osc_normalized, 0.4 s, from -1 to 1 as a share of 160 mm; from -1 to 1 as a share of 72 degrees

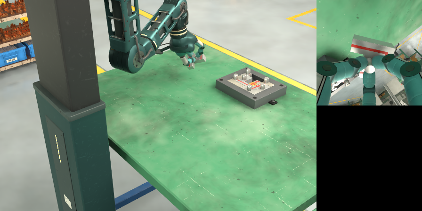R 431 95 114, 64 21 -74, 64 38 67, 9, tips 0 -12 152, 11 7 152, -12 7 151. Base. Camera -535 -999 806, 50 69 -53, 80 -60 -2

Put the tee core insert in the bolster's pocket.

[0.257, -0.255, 0.012, 0.190, 0.046, -0.425, 0.72, 0.000, 0.000, 0.000, 0.000, 0.000, 0.000, 0.000, 0.000, 0.000, 0.000, 0.000, 0.000]
